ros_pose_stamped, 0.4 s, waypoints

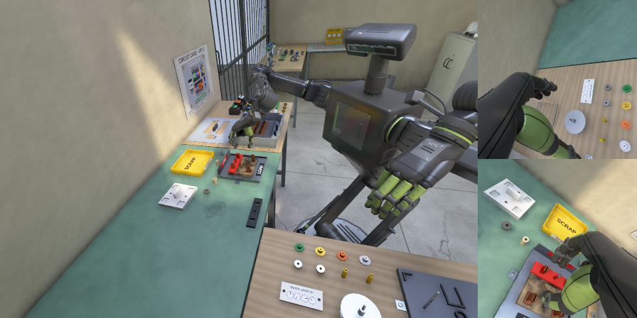R 469 -183 1032, 2 3 -100, 79 -61 0, 44, tips 15 17 124, 24 75 125, 7 76 125, -10 41 65, -22 39 59. L 337 372 1171, 0 0 -100, -100 0 0, 96, tips 15 12 123, 21 -106 124, 4 -106 125, -13 -107 122, -28 -104 102. Base. Camera 737 584 1537, -25 -78 -58, -93 36 -8
right_pose: {position: {x: 0.4692, y: -0.1830, z: 1.0319}, orientation: {x: -0.896, y: -0.443, z: -0.016, w: 0.010}}
right_gripper: {position: 0.0436}
right_thumb: {thumb_x: 0.0146, thumb_y: 0.0172, thumb_z: 0.1242}
right_index: {index_x: 0.0240, index_y: 0.0754, index_z: 0.1248}
right_middle: {middle_x: 0.0066, middle_y: 0.0761, middle_z: 0.1249}
right_ring: {ring_x: -0.0098, ring_y: 0.0406, ring_z: 0.0654}
right_little: {little_x: -0.0217, little_y: 0.0386, little_z: 0.0594}
left_pose: {position: {x: 0.3367, y: 0.3723, z: 1.1714}, orientation: {x: 0.707, y: -0.707, z: 0.000, w: 0.001}}
left_gripper: {position: 0.0960}
left_thumb: {thumb_x: 0.0151, thumb_y: 0.0120, thumb_z: 0.1231}
left_index: {index_x: 0.0211, index_y: -0.1057, index_z: 0.1242}
left_middle: {middle_x: 0.0040, middle_y: -0.1062, middle_z: 0.1253}
left_ring: {ring_x: -0.0125, ring_y: -0.1069, ring_z: 0.1215}
left_little: {little_x: -0.0281, little_y: -0.1044, little_z: 0.1022}
base: {forward: 0.0000, left: 0.0000, turn_left: 0.000}

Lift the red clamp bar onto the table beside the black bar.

right_pose: {position: {x: 0.4577, y: -0.2747, z: 1.0015}, orientation: {x: -0.896, y: -0.444, z: -0.009, w: 0.005}}
right_gripper: {position: 0.0435}
right_thumb: {thumb_x: 0.0147, thumb_y: 0.0170, thumb_z: 0.1243}
right_index: {index_x: 0.0240, index_y: 0.0760, index_z: 0.1252}
right_middle: {middle_x: 0.0066, middle_y: 0.0763, middle_z: 0.1249}
right_ring: {ring_x: -0.0098, ring_y: 0.0407, ring_z: 0.0654}
right_little: {little_x: -0.0215, little_y: 0.0386, little_z: 0.0595}
left_pose: {position: {x: 0.3368, y: 0.3721, z: 1.1715}, orientation: {x: 0.707, y: -0.707, z: 0.000, w: 0.001}}
